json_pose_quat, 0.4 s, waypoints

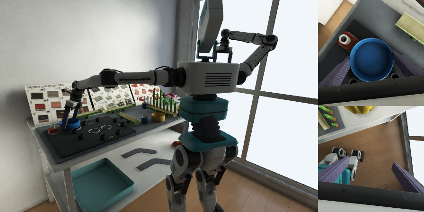R 300 -322 1225, 0 0 -100, 0 -100 0, 128. L 353 801 864, 11 32 -94, 94 -34 0, 117. Base. Camera -771 600 1285, 90 -34 -28, -34 -94 3
{"right": {"position": [0.300, -0.322, 1.225], "rotation": [0.000, 1.000, -0.001, 0.000], "gripper": 0.128}, "left": {"position": [0.353, 0.801, 0.864], "rotation": [0.101, -0.807, -0.564, -0.140], "gripper": 0.117}, "base": [0.000, 0.000, 0.000]}

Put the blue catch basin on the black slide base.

{"right": {"position": [0.300, -0.323, 1.225]}, "left": {"position": [0.354, 0.800, 0.855], "rotation": [0.100, -0.808, -0.563, -0.141], "gripper": 0.114}}
